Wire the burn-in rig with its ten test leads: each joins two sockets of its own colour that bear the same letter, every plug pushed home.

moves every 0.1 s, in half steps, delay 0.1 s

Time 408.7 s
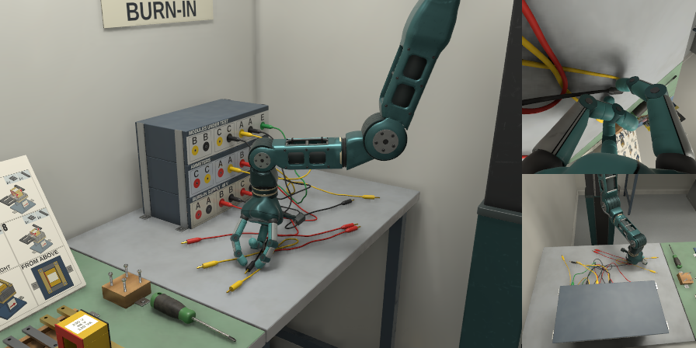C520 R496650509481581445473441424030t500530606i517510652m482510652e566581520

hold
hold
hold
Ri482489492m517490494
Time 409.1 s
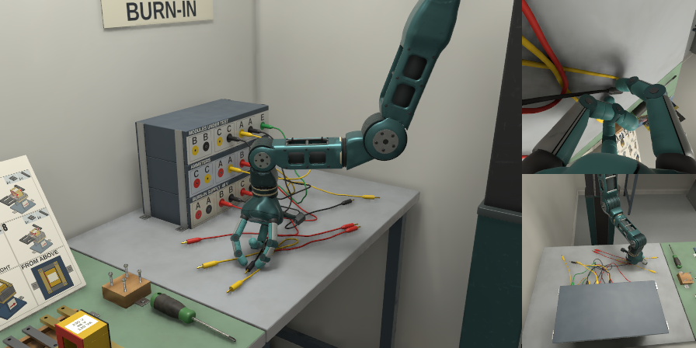C520 R496650510481581444473441424030t500529606i517510652m482510652e566581520

Ri478487486m522487486
Ri479488485m521488485
Ri479488484m521488484
hold
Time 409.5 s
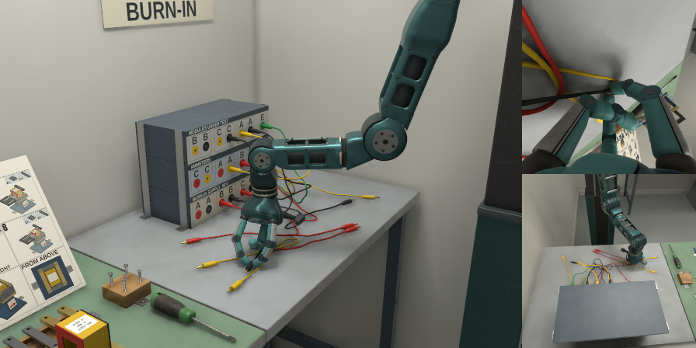C520 R496650509481581445473441424020t500530606i510506649m489506650e566581520

hold
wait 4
R500490500
R500480500498502501500
R496470500493516504500
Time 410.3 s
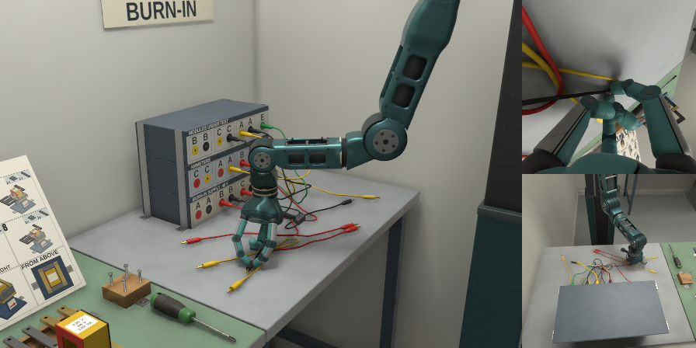C520 R496650509481581445473441424020t500529606i510506649m489506650e567581520

R490462503487532506500
R485464510489542505500
R484474517493546504500
R481480525495546503500
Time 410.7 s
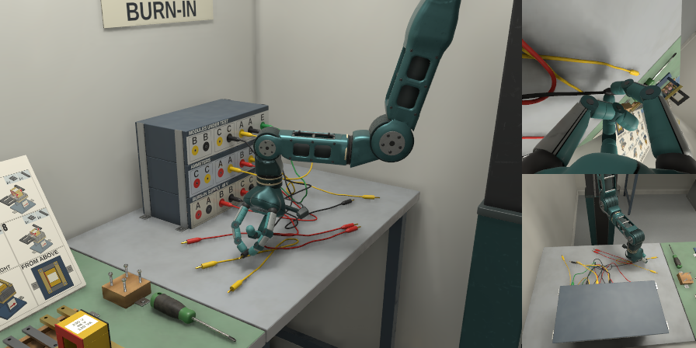C520 R493642510466577445460436435020t500530606i510506649m489506650e571582520

R479486530496548502500
R479490533498548501500
R479492535500546500500
R480494537500546500500
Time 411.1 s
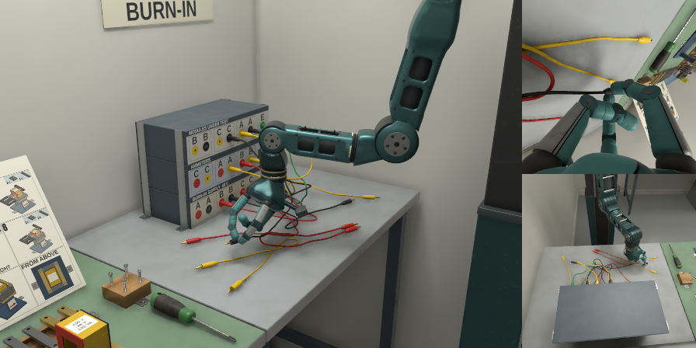C520 R488639517447575459441433455020t500530606i510506649m489506650e573582520

R483496538501546502500
R488498547500548500500
R494500555501548497500
R497500560501546497500
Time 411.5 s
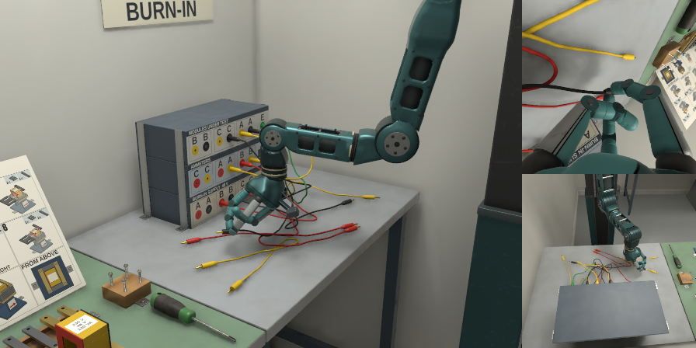C520 R485638526436575480429433478020t500530606i510506649m489506650e573582521

R498502564501546497500
R498502564500548496500
R498504559500548496500
R497508557500548496500
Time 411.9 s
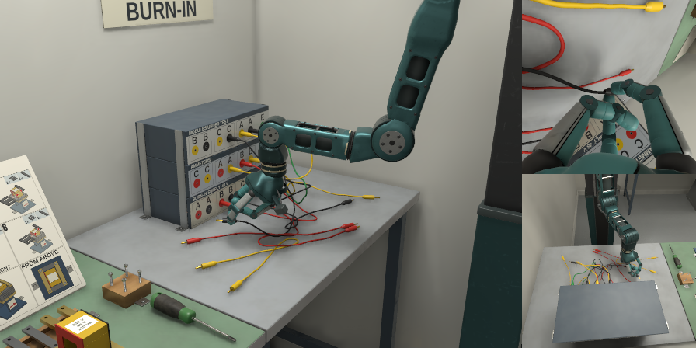C520 R484638541435576504424435505020t500530606i510506649m489506650e571582522

R497512557500546496500
R492516555498546496500
R481518552498546496500
R464518549499536498500
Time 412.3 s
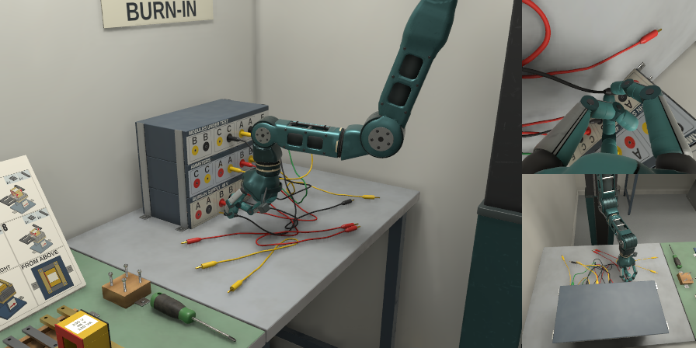C520 R483641554443578525429438532019t500529606i510506649m489506650e566580525

R455514545499522498500
R471508526499512498500
R490502507500504500500
hold
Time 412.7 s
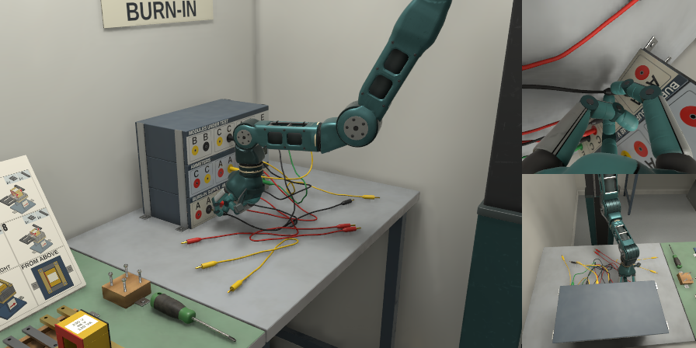C520 R476644563450579535435439546020t500530606i510506649m489506650e554576530

hold
hold
hold
hold
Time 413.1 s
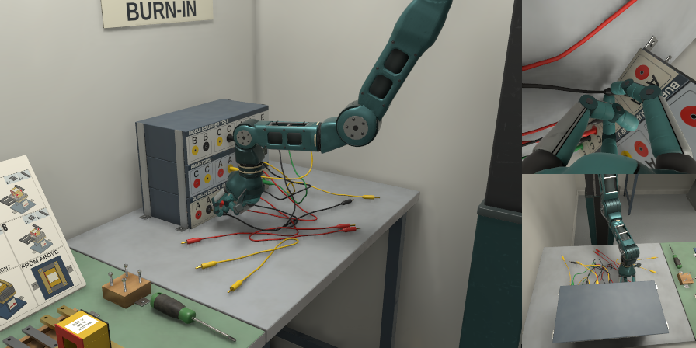C520 R476644563450579535436439546020t500530606i510506649m489506650e554576530

R498500501
R498500501
hold
hold
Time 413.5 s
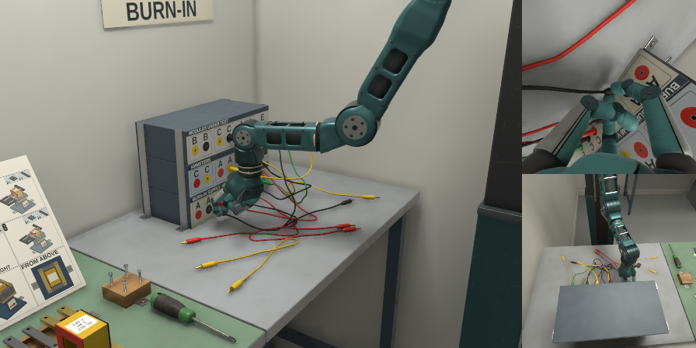C520 R476644563450579535436439546020t500530606i510506649m489506650e554576530

R498500501499500498500
R496500502498500496500
R496500502498500496500
R496500502
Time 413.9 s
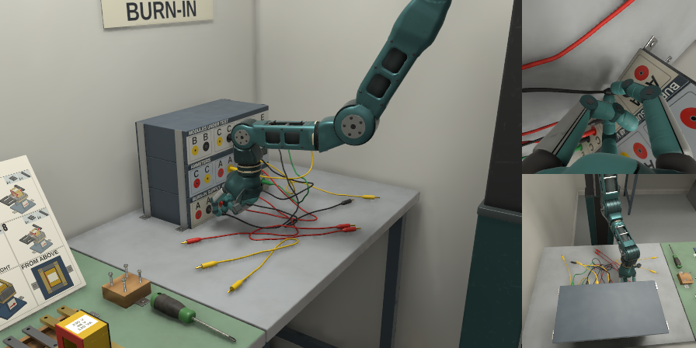C520 R475644563451580535435440546020t500530606i510506649m489506650e553575530

hold
hold
hold
hold
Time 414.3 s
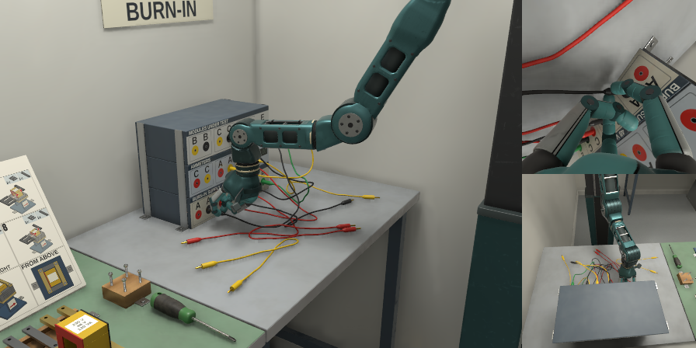C520 R475644564452580535434441547020t500530606i510506649m489506650e552574530

hold
R501498502
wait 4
R496500502
hold
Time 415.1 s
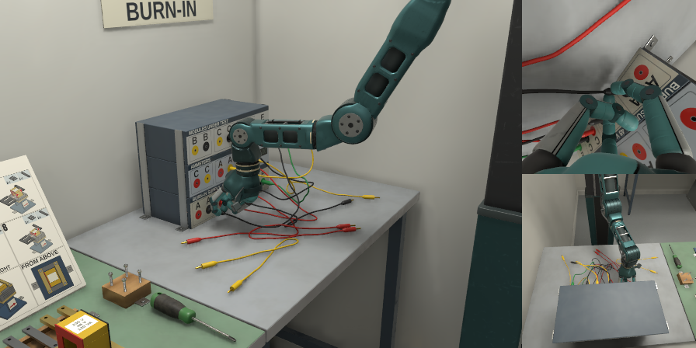C520 R475644564452580534434441547020t500530606i510506649m489506650e552575531

R496500502
hold
hold
R500500500
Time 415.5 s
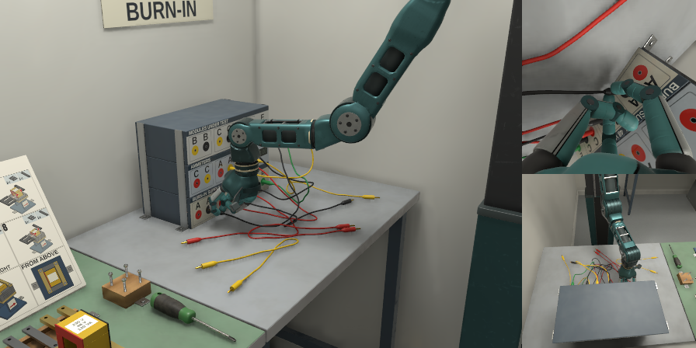C520 R474644564452580535434441547020t500530606i510506649m489506650e551574531

R499500503
hold
R498500501
hold
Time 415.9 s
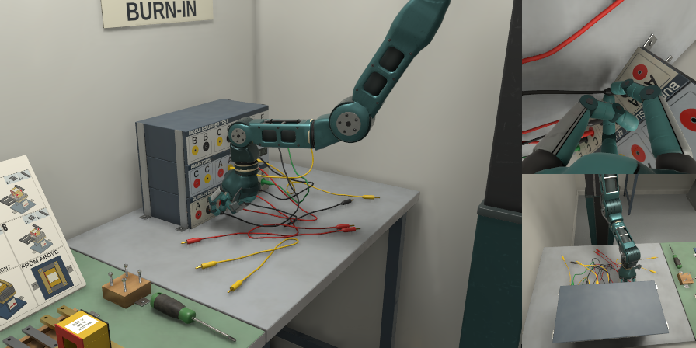C520 R474644565452580535434441547020t500530606i510506649m489506650e551574531

hold
hold
R496502502
R496502504
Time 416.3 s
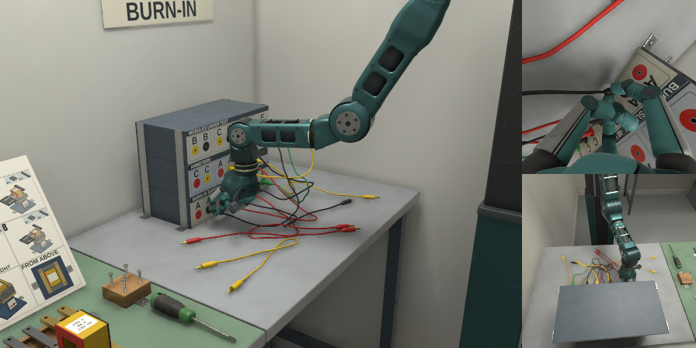C520 R474644565452580535434441547020t500529606i510506649m489506650e551574531

R494500505
R492498506
R490498507
R488500508
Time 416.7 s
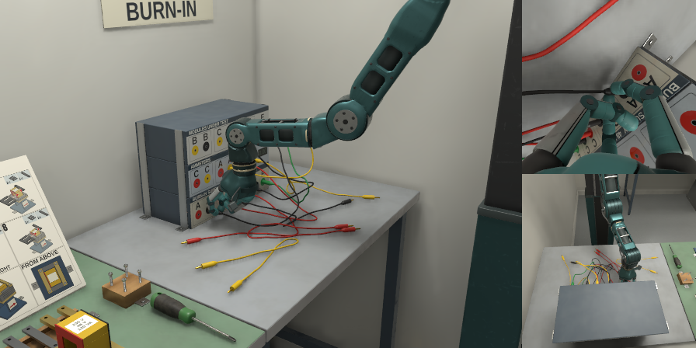C520 R473644565452581534434441547019t500530606i510506649m489506650e549573532

R492500506
hold
hold
Ri496498496m504498495
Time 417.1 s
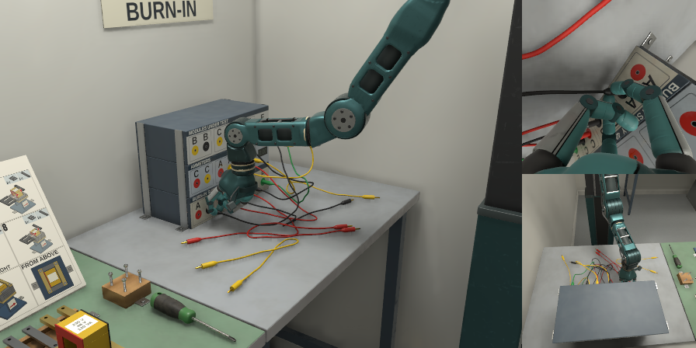C520 R472644566452581534434441547019t500530606i510506649m489506650e548572532

Ri511506498m489506498
hold
Ri511506498m489506498
Ri505503503m496502503
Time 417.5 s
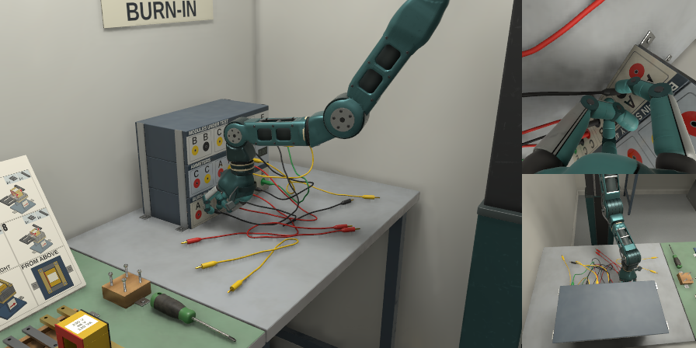C520 R471644566452580535434441547032t500530606i518510647m481511647e548572532

Ri499500505m502499505
Ri495497504m506497504
Ri496498502m505497502
hold
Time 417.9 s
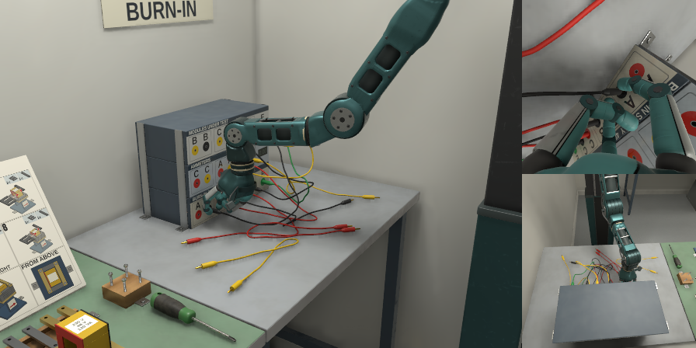C520 R471644566452580535434441547032t500530606i519511651m481511652e548572533

Ri499500501
hold
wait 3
R513502494503500505500
R524504486507498510500
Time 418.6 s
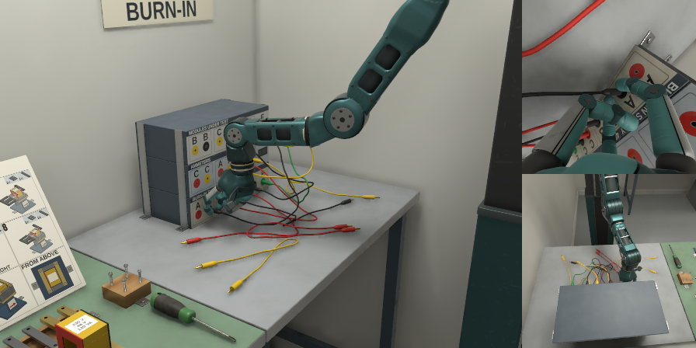C520 R471644566452580535434441547030t500530606i517510652m483510652e548572532

R521504487506498508500
hold
hold
hold
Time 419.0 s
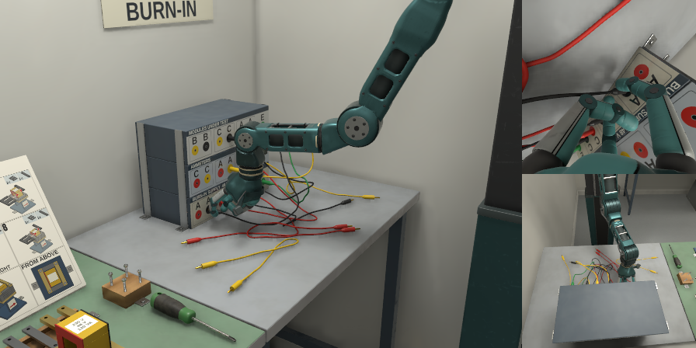C520 R475645564447577537437436544030t500530606i517510652m483510652e555576529

hold
hold
Ri483490494m518490493
Ri478487487m521488488
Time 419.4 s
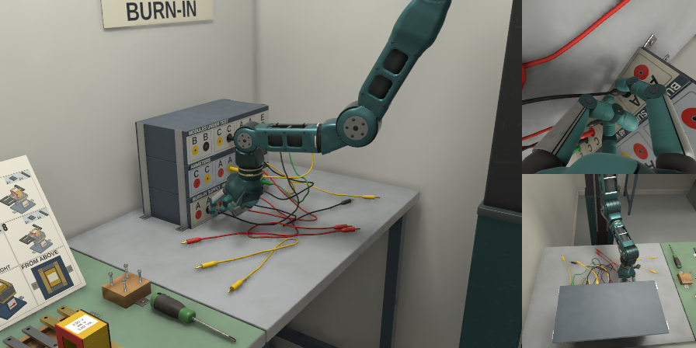C520 R475645564447577537437436544030t500529606i517510652m483510652e555576529

Ri479488486m521488486
Ri479488484m521488484
hold
hold
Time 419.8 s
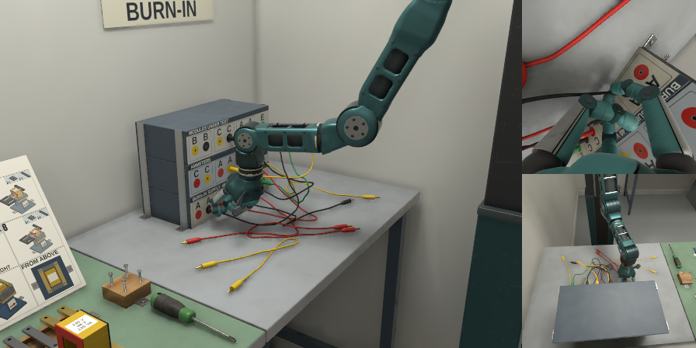C520 R475645564448577537437436544018t500530606i510506650m490506650e555576529

hold
hold
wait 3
R502498499
hold
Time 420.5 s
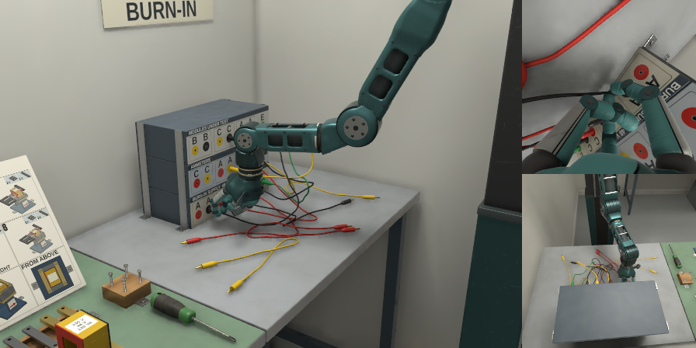C520 R475645564448577537437436544018t500530606i510506650m490505650e555576529

hold
hold
R490496507
R480494514
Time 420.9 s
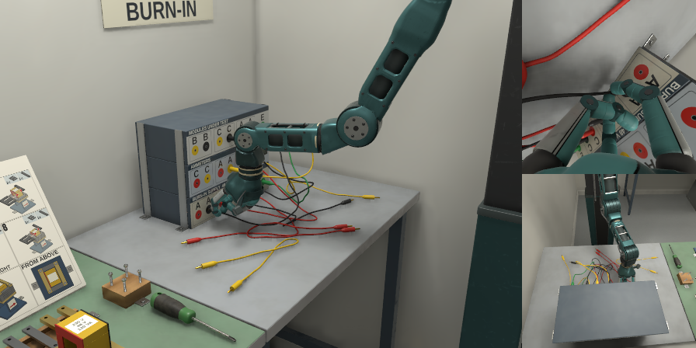C520 R475645564448577537437436544018t500529606i510506650m490506650e555576529

R473492518
R471492519
R473492518
R471490519
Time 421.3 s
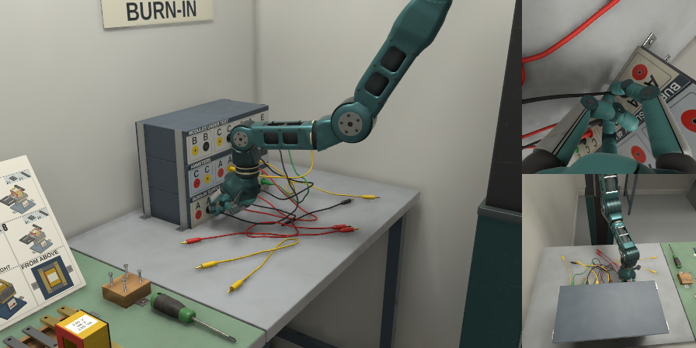C520 R473645565449578536436438544018t500530606i509505649m491505649e551574531

hold
hold
hold
hold
R481492512
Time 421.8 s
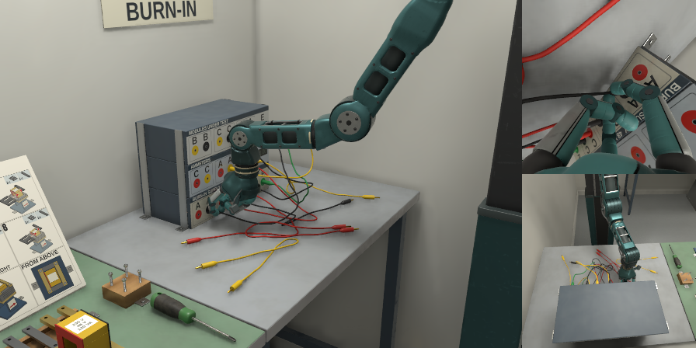C520 R473645565449578536435438545018t500529606i510505649m491505649e550574531

R490494507
R497496504
R503498501
R503498501
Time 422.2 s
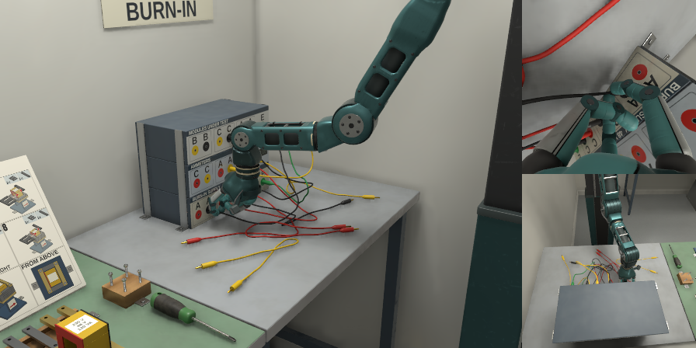C520 R473645565448577536437436544018t500530606i510505649m491505649e553575530

hold
hold
Ri511506498m489506498
hold
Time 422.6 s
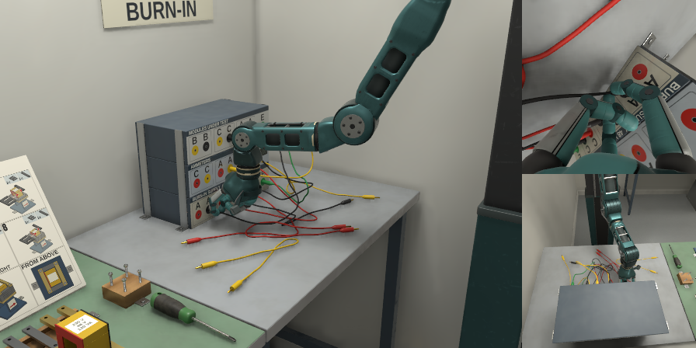C520 R473645565448577537437436544018t500530606i510506649m491505649e553575530

Ri511506498m489506498
Ri508505502m492505502
Ri501501504m499501504
Ri497498504m503498504
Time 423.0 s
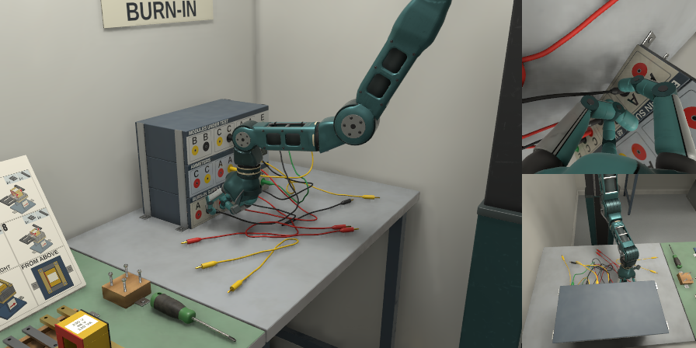C520 R474645566447577537437436544036t500529606i521512648m479512648e553575530

Ri496498503m504498503
hold
Ri498499501
hold
hold
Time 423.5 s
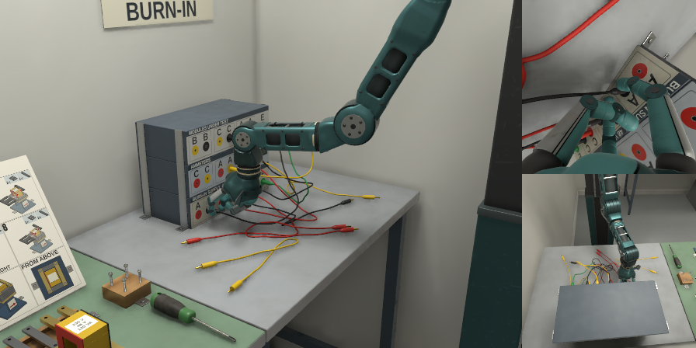C520 R474645565447577537437436544031t500530606i518510652m482510652e553575530

R513474491512500496500m501500501
R526450485523498493500
R532442488532498484500
R533444499538500477500
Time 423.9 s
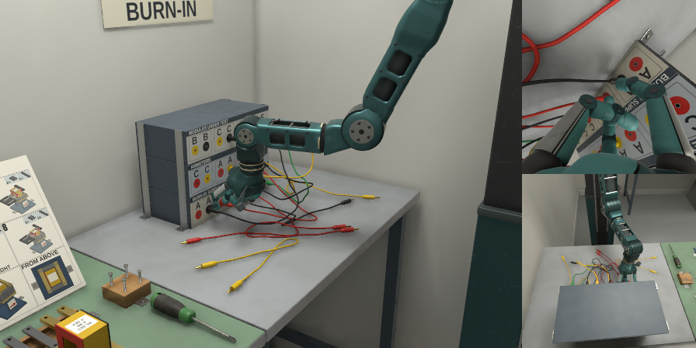C520 R477638564450574545434434536030t500530606i517510653m483510653e557577527

R530450510540500473500
R528456520542502472500
R522460525542502472500
R514464529541502470500
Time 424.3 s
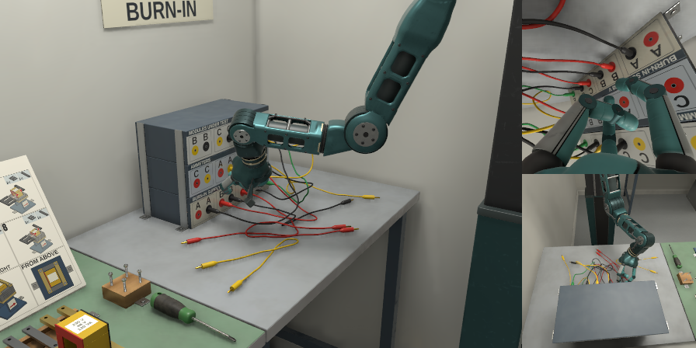C520 R484627567465566567421441517030t500530606i517510653m483510653e557577523

R504464534540502469500
R496468542538502472500
R501488551528502479500
R508508556516500487500
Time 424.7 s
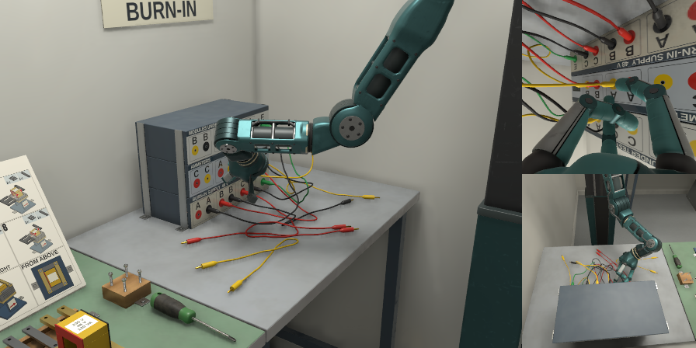C520 R486619576478550584410456502030t500530606i517510653m483510653e548574521

R510510538508500494500
hold
hold
hold
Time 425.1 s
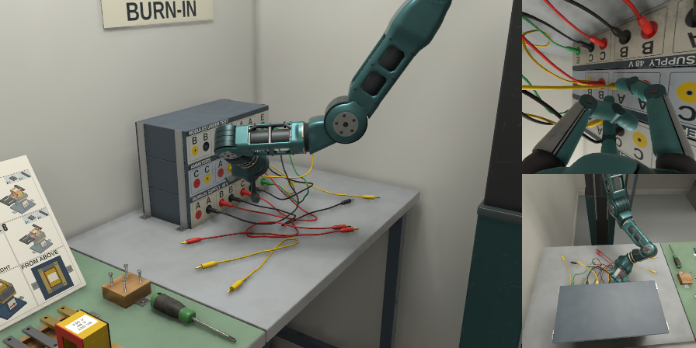C520 R487621583480546586408460500030t500529606i517510653m483510653e546572524

hold
hold
R498502501
hold
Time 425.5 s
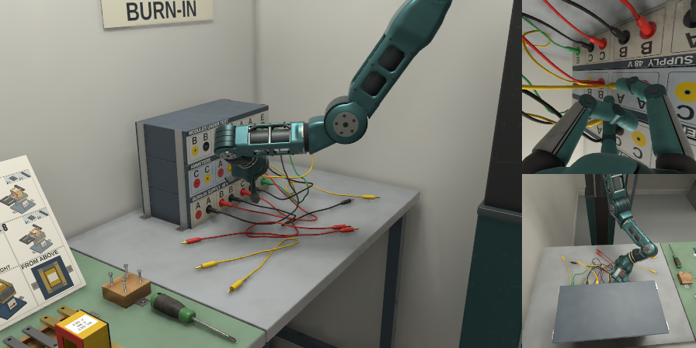C520 R487621582480546586408460500030t500530606i517510653m483510653e546572524

hold
hold
hold
R503506510500502500500
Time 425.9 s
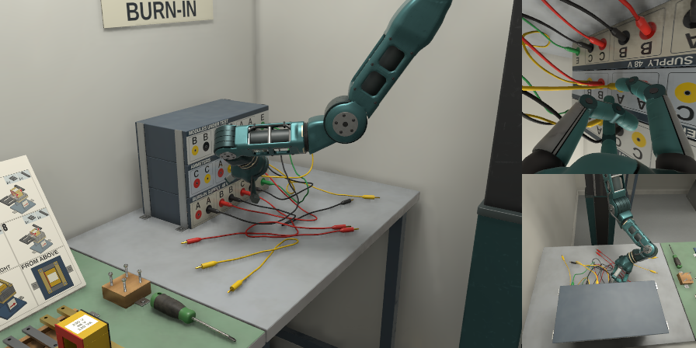C520 R487621582480546586408460500030t500530606i517510653m483510653e546572524

R505512520497504499500
R505510515
hold
hold
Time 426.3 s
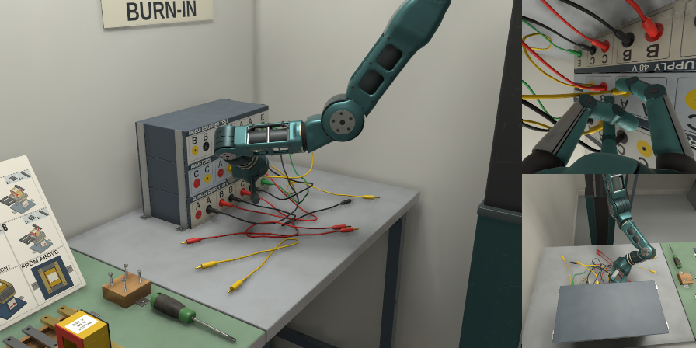C520 R488623585482547586408460503030t500530606i517510653m483510653e545571525

hold
hold
hold
Ri482490493m518490493
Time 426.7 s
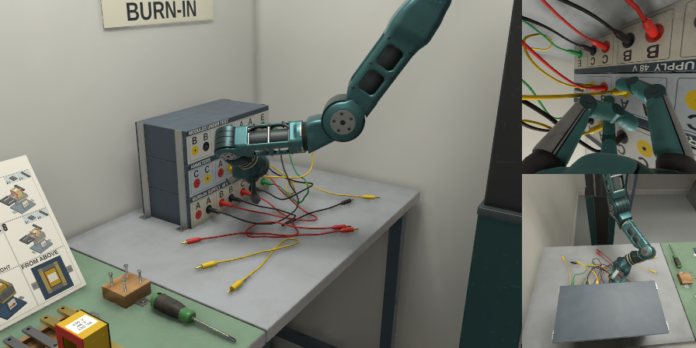C520 R488623585482547586408460502030t500530606i517510653m483510653e545571525

Ri478487486m522487486
Ri479488485m520488486
Ri479488484m521488484
Ri479488484m521488484
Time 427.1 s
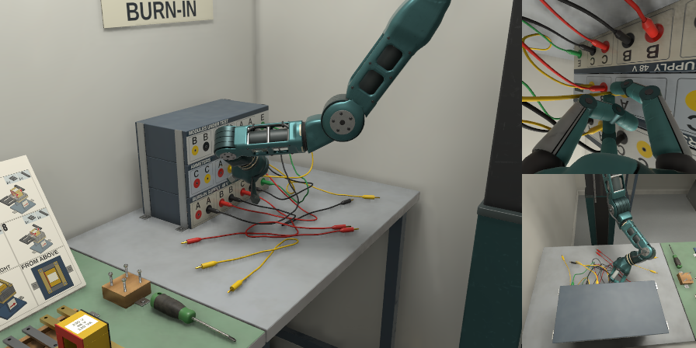C520 R488623585482548586408460502017t500530606i509505649m491505649e545571525

hold
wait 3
R494496505
R486496512
R479494513
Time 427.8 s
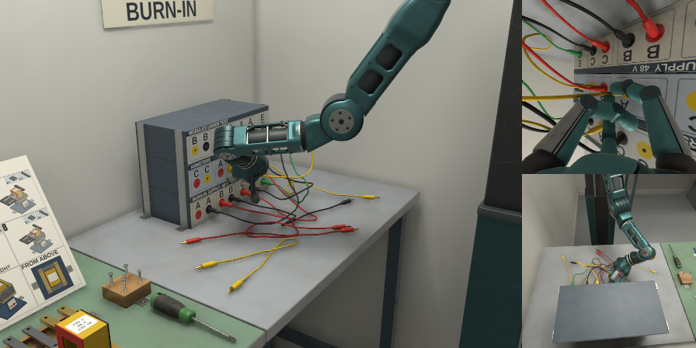C520 R488623585482548586408461503017t500530606i509505649m491505649e544571525

R477494516
R477494516
R475494517
hold
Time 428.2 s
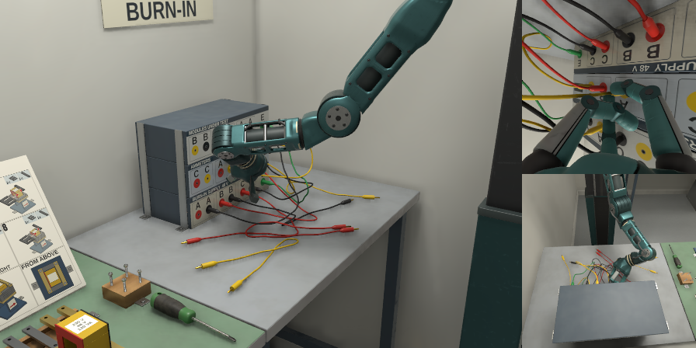C520 R487623586483548586408462503017t500530606i509505649m491505649e542569526

hold
hold
R483494511
R491496504
R496498502
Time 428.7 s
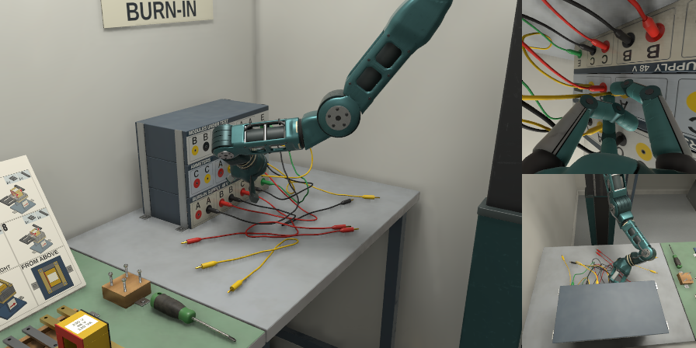C520 R487623586483548586408462503017t500530606i509505649m492505649e542570526

R499500498
R499498498
R499498498
hold
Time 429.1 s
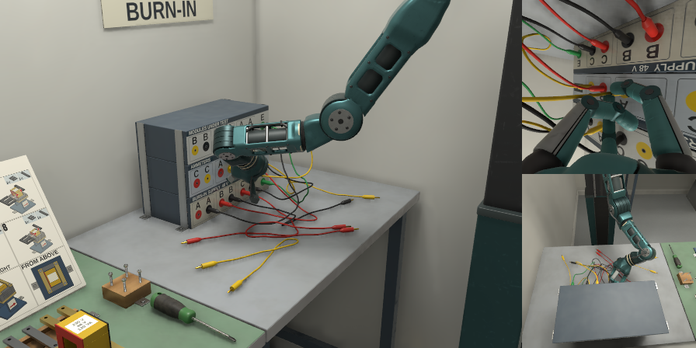C520 R487623585482548586408461503017t500530606i509505649m491505649e544571525

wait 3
R501498497
hold
hold
Ri495497495m504498495
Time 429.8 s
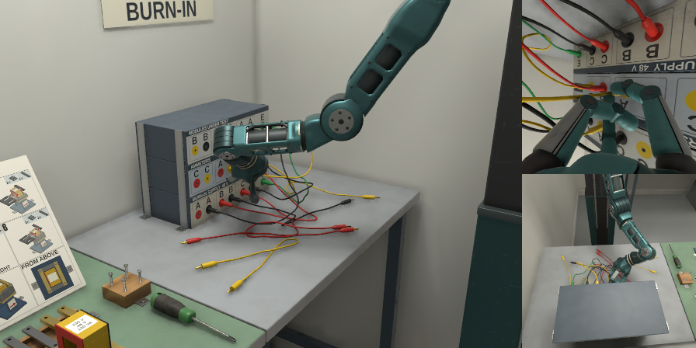C520 R487623585482548586408460503017t500529606i510505649m491505649e544571525

Ri511506499m489506499
Ri511506498m489506498
Ri511506498m489506498
R500500500i506503502m494503502
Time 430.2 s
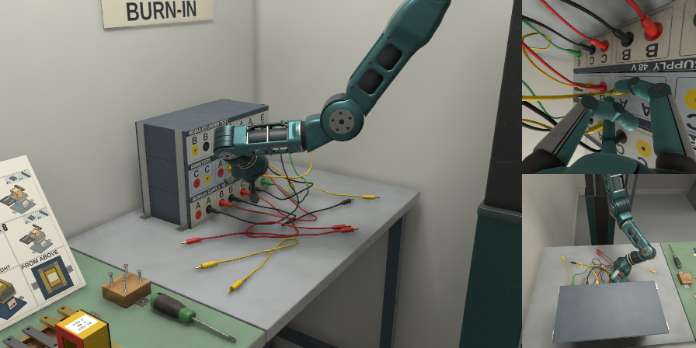C520 R487622585482547586408460502030t500530606i518510647m483510647e544571525

Ri500500504m500500504
Ri496498504m504498504
Ri496498503m503498503
Rm502499502
